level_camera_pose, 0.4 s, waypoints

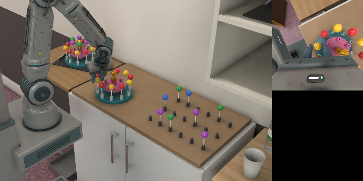R -171 862 1472, -21 91 36, 89 2 46, 36. Base. Camera 976, 1 53 85, 100 -1 0
R457716618479591536589502546036 B500500500

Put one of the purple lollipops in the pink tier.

R463699613485593533596505529036
